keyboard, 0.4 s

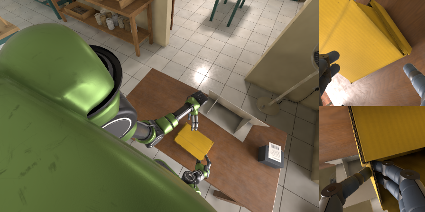R 300 935 142, 38 43 82, -85 -18 49, 0, tips 0 -7 144, 12 6 145, -12 7 147. L 221 869 343, 0 85 -52, -9 52 85, 104, tips 0 61 145, 12 -60 147, -12 -60 147. Base. Camera 1810, 0 88 48, 100 0 0

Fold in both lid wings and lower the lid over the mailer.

L> d12 f39 s18 k2 e3 l1
